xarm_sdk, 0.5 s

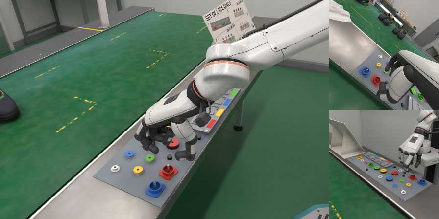R 554 444 55, 0 0 -100, 95 30 0, 25, tips 23 34 155, 24 100 156, 9 61 105, -14 57 94, -31 56 84. Camera 183 839 551, 57 -61 -55, -76 -65 -6
arm.set_servo_cartesian([553.5, 443.5, 54.7, 180.0, -0.1, 107.3])
arm.set_gripper_position(159)
arm.move_thumb(23.3, 33.7, 154.9)
arm.move_index(23.7, 99.6, 156.2)
arm.move_middle(8.6, 61.4, 105.2)
arm.move_ring(-14.0, 57.1, 93.6)
arm.move_little(-30.6, 55.6, 84.3)

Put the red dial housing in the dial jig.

arm.set_servo_cartesian([551.9, 445.0, 28.5, 180.0, -0.2, 107.3])
arm.set_gripper_position(161)
arm.move_thumb(24.0, 33.8, 154.3)
arm.move_index(23.7, 99.8, 156.3)
arm.move_middle(8.7, 61.6, 104.5)
arm.move_ring(-14.2, 57.0, 93.8)
arm.move_little(-30.3, 55.6, 84.4)
